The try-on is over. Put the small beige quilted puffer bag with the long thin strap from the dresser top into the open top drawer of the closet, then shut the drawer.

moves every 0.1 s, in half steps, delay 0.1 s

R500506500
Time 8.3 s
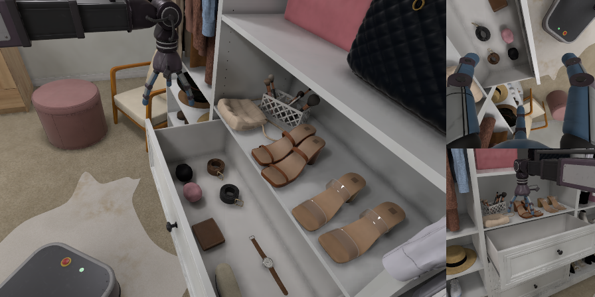C541 R467609437500600500407500536143t500418647i571541647m429541647e445549425

R500506506502506501500t500506500i495497500m505497500
R501506513504514500500t500512500i490494500m510494500
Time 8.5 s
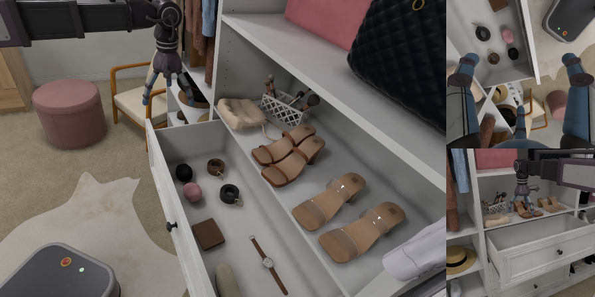C541 R467609437500600500407500536143t500418647i571541647m429541647e445549425

R504506532511532500500t500511500i490494500m510494500
R507504551517554501500t500508500i495497500m505497500
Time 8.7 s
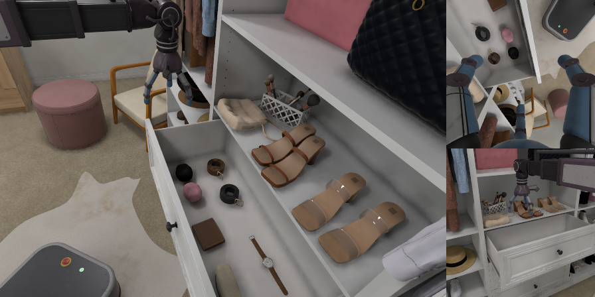C541 R467609438500600501408499540130t500427647i563536647m437536647e445549425

R514502569523574501500t500506502i490494502m510494502
R520500580528588501500t500496500i499500500m501500500
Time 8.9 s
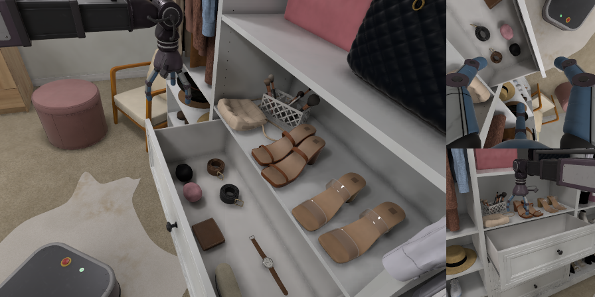C541 R468609442500600506415497553123t500431647i560535647m440535647e446549426

R530498584530596502500t500499499i499500499m501500499
R537496583532600501500t500501498
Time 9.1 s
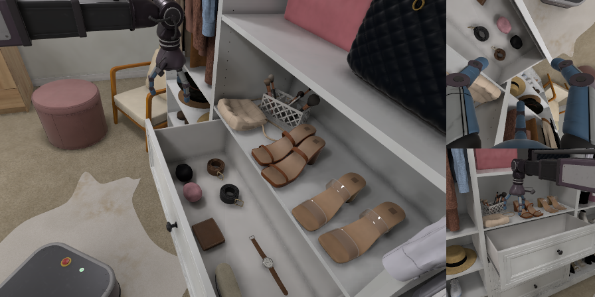C541 R469609449503599513430493571118t500430648i557533648m443533648e446549428

R543492579532602501500t500510501i489493501m511493501
R550490573532602501500t500522501i472484499m528484499
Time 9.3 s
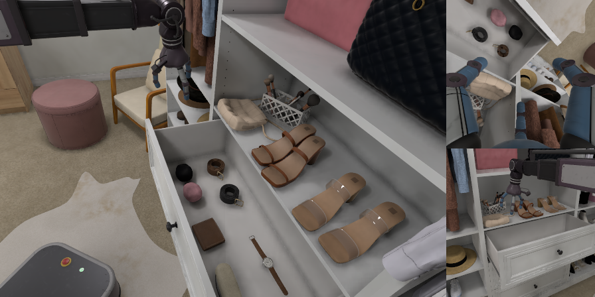C541 R472608455507598520452486586118t500432647i557533647m443533647e447549430

R555488565532602501500t500499500i502501500m498501500
R560488558534602501500
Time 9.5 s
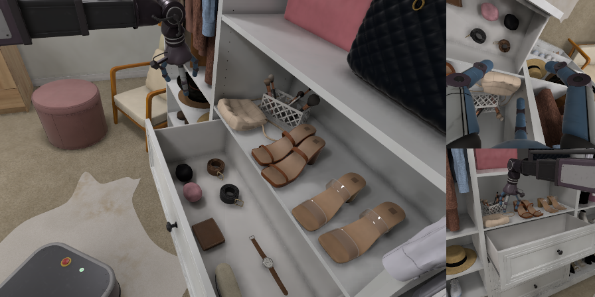C541 R476607461513596525477478595085t500445648i542524648m458524648e447549432

R562488548534604501500
R564486540534604501500
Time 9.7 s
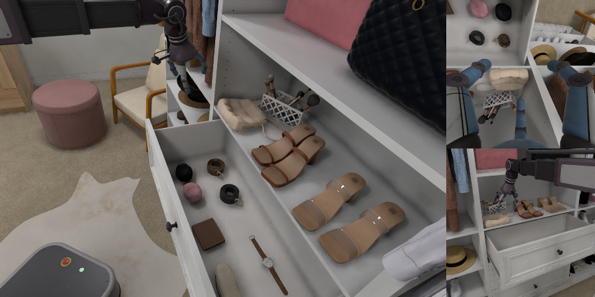C541 R481605466520594529503470595110t500435647i554531648m446531648e448548434

R565486532532602501500
R564486523532602501500
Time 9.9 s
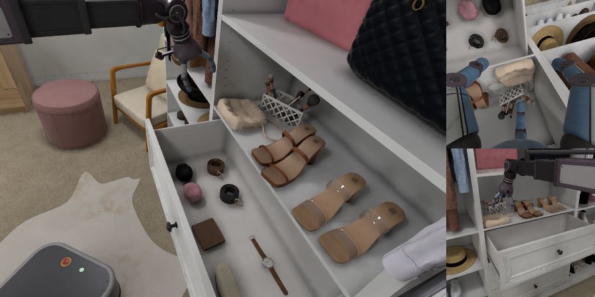C541 R487604469528591530530462588117t500433647i557533647m443533647e448549436

R572486520533600499500
R583484520534598497500
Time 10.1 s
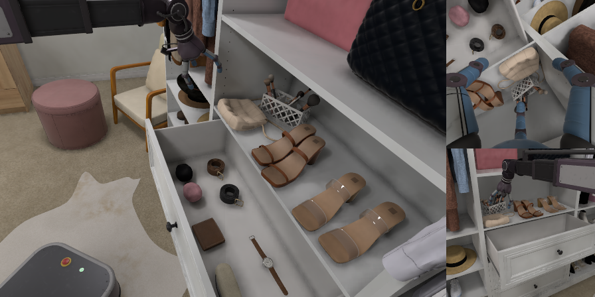C541 R492602471536589529552455573118t500433647i558533647m442533647e449549439

R596484530530582495500
R602486541523556492500
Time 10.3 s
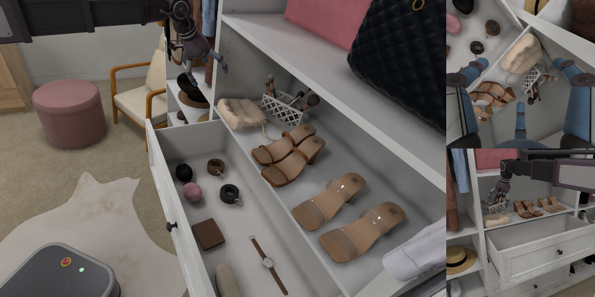C541 R499601472544586526568449553118t500433647i558533647m442533647e450549441

R592488543515532491500
R573492537510516491500
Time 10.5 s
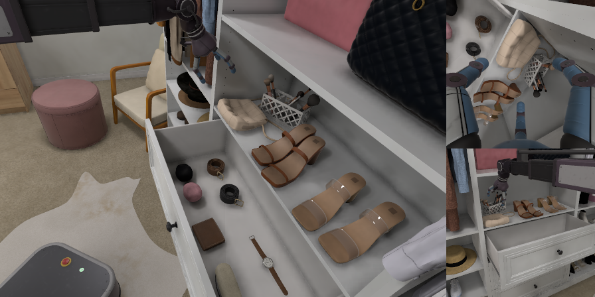C541 R507599475550583524574445538118t500433647i558533647m442533647e454549445

R546496526
hold
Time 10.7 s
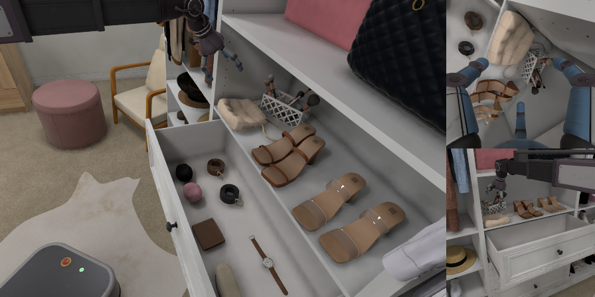C541 R513598479553582524574442534118t500433647i558533647m442533647e459549449

R508502506501500498500
hold
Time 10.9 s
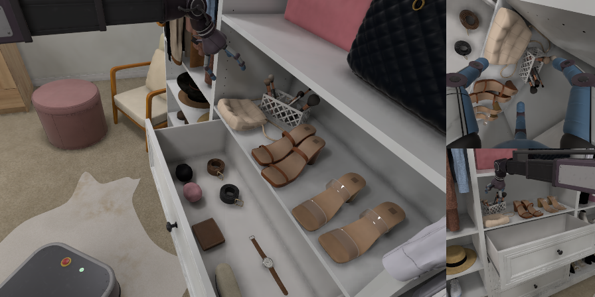C541 R515598480553581524574441533118t500433647i558533647m442533647e461549450

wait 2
R500510500
R502518501e502512501
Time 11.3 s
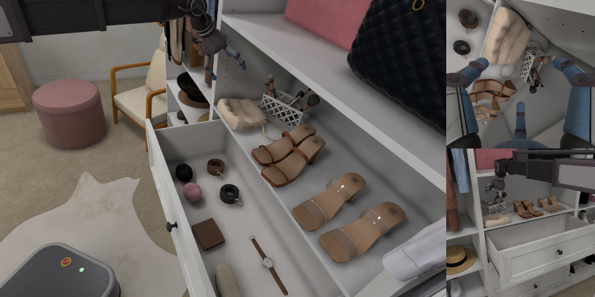C541 R515598480554581524574441533118t500433647i558533647m442533647e461549450

R500532500e502526501
R500548500e502540501
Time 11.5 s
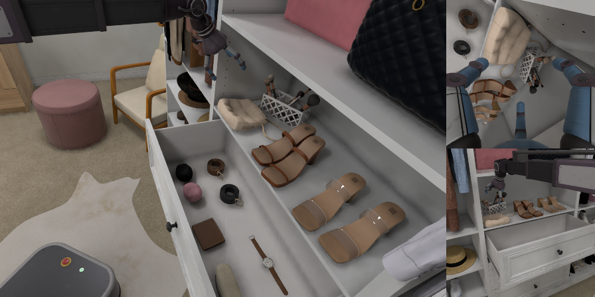C541 R515598480554581524574441533118t500433647i558533647m442533647e461549450

R500562500e502552501
R500576500e507560505
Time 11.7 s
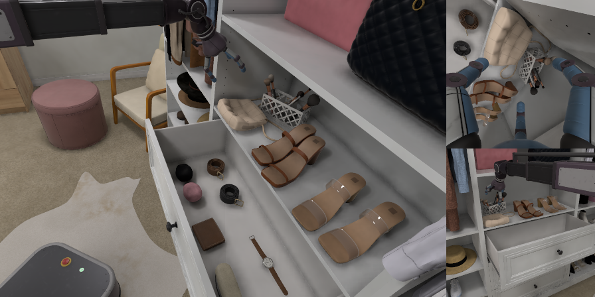C541 R515601480554581524574441533118t500433647i558533647m442533647e461552450

R500582500e508562506
R500582500e507562505
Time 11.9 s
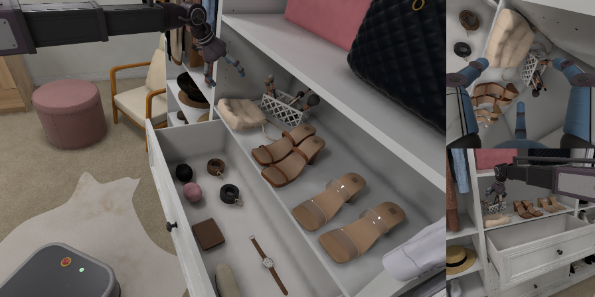C541 R515605480553581524574441533118t500433647i558533647m442533647e461556451

R500578500e504562502
R500576500e502562501
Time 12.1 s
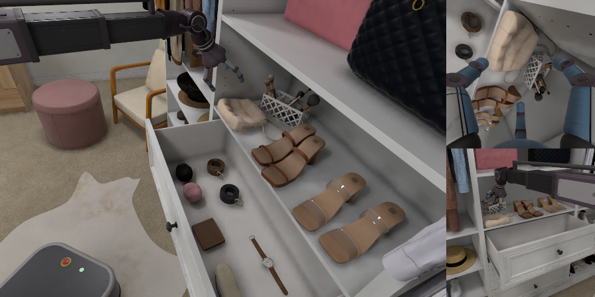C541 R515611480552582524575443534118t500433647i558533647m442533647e462561451

R500576500e502562501
R500578500e502562501
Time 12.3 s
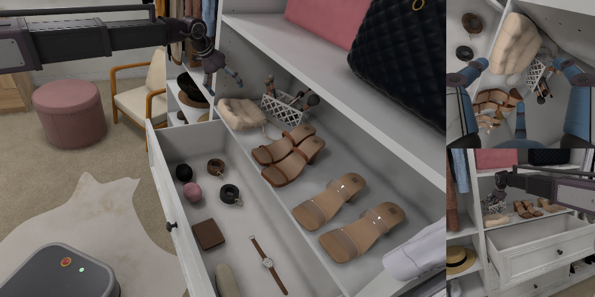C541 R515616480552582524575443534118t500433647i558533647m442533647e462566451

R500576500e502562501
R500578500e502562501
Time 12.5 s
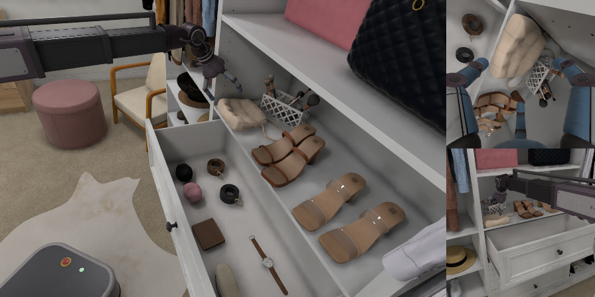C541 R515621480552582524575443534118t500433647i558533647m442533647e462571451

R500574500e500562500
R500574500e502562501
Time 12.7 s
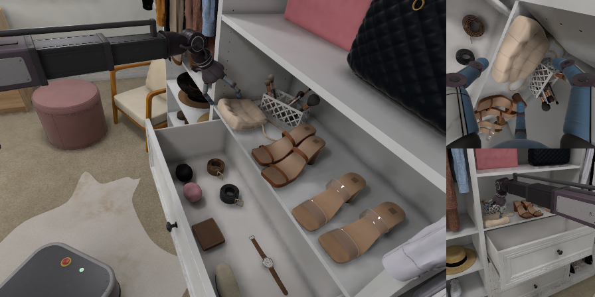C541 R515626480552582524575443534118t500433647i558533647m442533647e462576451

R500574500e500562500
R500568500e498562499
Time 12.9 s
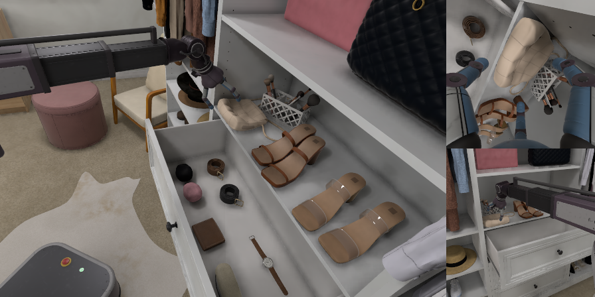C541 R515631480552582524575443534118t500433647i558533647m442533647e462581451

R500556500e494554498
R500540500e496538498
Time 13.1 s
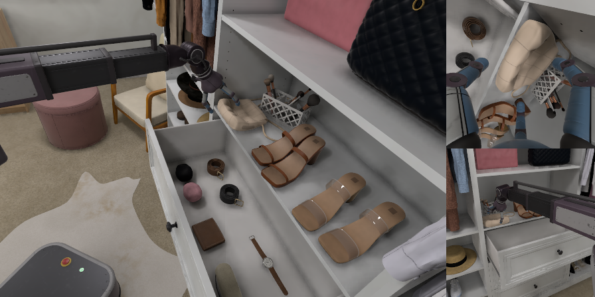C541 R515636480553582524574442534118t500433647i558533647m442533647e462586451

hold
hold
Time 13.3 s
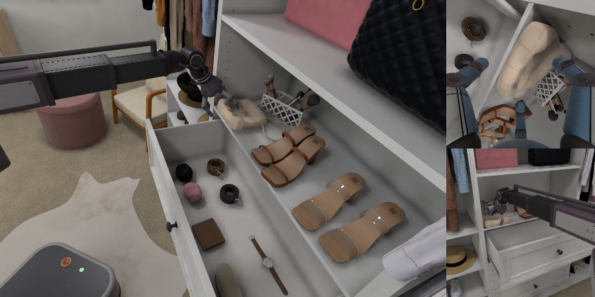C541 R515639480553581524574441533118t500433647i558533647m442533647e461590450

hold
hold
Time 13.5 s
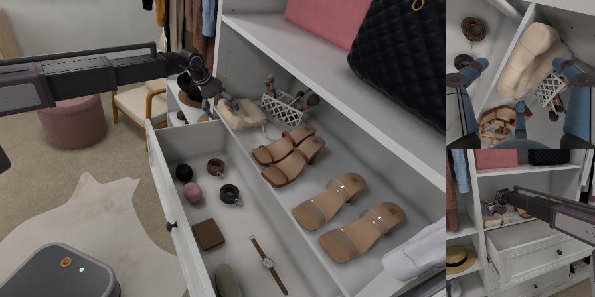C541 R515640480554581524574441533118t500433647i558533647m442533647e461591450

R511508505499502502500t500506500i497498500m503498500
R524512510498502504500
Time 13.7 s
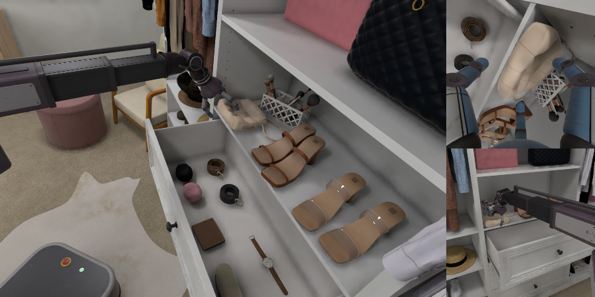C541 R515640480554581524574441533118t500433647i558533647m442533647e461591450

R544516519497504507500
R558522527495506513500i497498500m503498500
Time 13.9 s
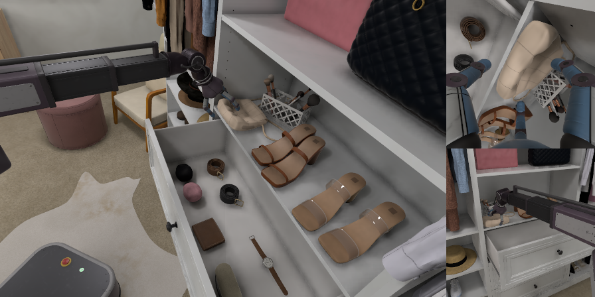C541 R517640480553582524575442533111t500438647i555532647m445532647e462591451

R562534528490506524500i497498500m503498500
R555544523485504535500t500501500
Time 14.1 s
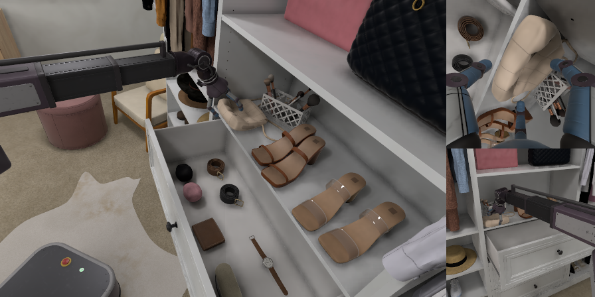C541 R521642482550584522577445533108t500439647i554531647m446531647e468591454

R541548517482502542500t500502500i497498500m503498500
R527546509480502548500t500503500i497498500m503498500
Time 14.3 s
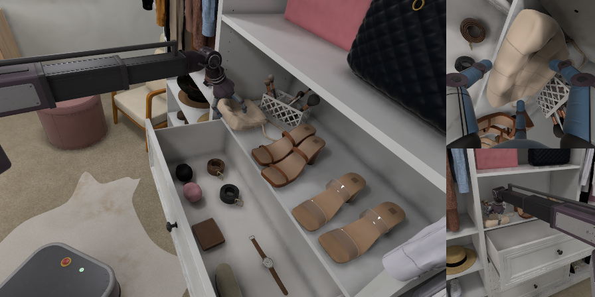C541 R525645484542589517582454534106t500439647i553530647m448530647e476591458

R515540506480500548500t500503500i497498500m503498500
R509532504481500544500t500503500i497498500m503498500
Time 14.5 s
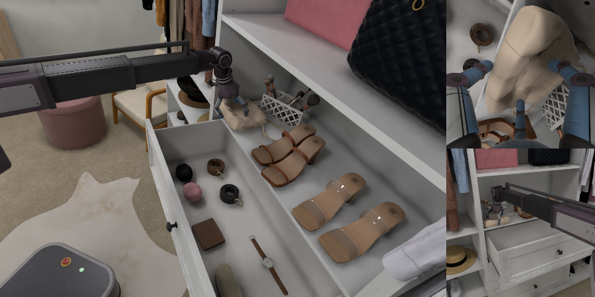C541 R527648485531594512587467535102t500441647i551529647m449529647e485591462

R506524502484500537500t500503500i496498500m504498500
R504516502489500526500t500503500
